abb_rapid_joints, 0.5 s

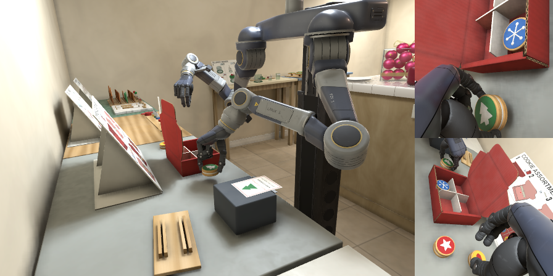R joints 93 46 -50 108 97 -106 -49, 341 -337 179, 12 18 -98, 55 81 22, 24, tips 15 27 124, 23 66 126, 6 66 126, -10 41 66, -21 39 59. L joints 53 49 -99 120 24 -74 10, 421 91 46, 23 26 -94, -65 76 5, 32, tips 15 -14 124, 15 -77 125, 6 -44 64, -9 -41 58, -21 -40 52. Torso joints 567. Base. Camera 715 831 397, -35 -89 -30, -92 38 -6
T_ROB_R: MoveAbsJ [93.3,46.2,-49.9,107.5,96.7,-105.6,-49.5], vmax, fine, tool0;
T_ROB_R: g_MoveTo 24.0;
T_ROB_R: Set_thumb [14.9,27.4,124.1];
T_ROB_R: Set_index [23.4,66.4,125.6];
T_ROB_R: Set_middle [6.1,66.3,125.6];
T_ROB_R: Set_ring [-10.1,40.5,65.9];
T_ROB_R: Set_little [-21.3,39.5,59.0];
T_ROB_L: MoveAbsJ [52.6,48.6,-98.8,119.6,23.7,-73.8,9.8], vmax, fine, tool0;
T_ROB_L: g_MoveTo 31.7;
T_ROB_L: Set_thumb [14.8,-13.8,124.2];
T_ROB_L: Set_index [14.8,-77.3,125.3];
T_ROB_L: Set_middle [6.2,-43.7,64.4];
T_ROB_L: Set_ring [-9.5,-40.6,57.6];
T_ROB_L: Set_little [-21.5,-40.4,52.1];
Set_torso [566.8];
Set_base [0.0,0.0,0.0];

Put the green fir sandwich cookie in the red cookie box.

T_ROB_R: g_MoveTo 24.1;
T_ROB_R: Set_thumb [15.0,26.8,124.3];
T_ROB_R: Set_middle [6.1,66.2,125.7];
T_ROB_R: Set_ring [-10.2,40.2,65.4];
T_ROB_R: Set_little [-21.0,39.5,59.1];
T_ROB_L: MoveAbsJ [39.7,56.8,-86.4,121.7,41.3,-76.6,-0.2], vmax, fine, tool0;
T_ROB_L: g_MoveTo 17.0;
T_ROB_L: Set_thumb [15.1,-27.3,122.7];
T_ROB_L: Set_index [16.1,-64.0,123.4];
T_ROB_L: Set_middle [6.2,-44.7,62.6];
T_ROB_L: Set_ring [-10.5,-41.5,56.7];
T_ROB_L: Set_little [-21.5,-41.3,51.2];
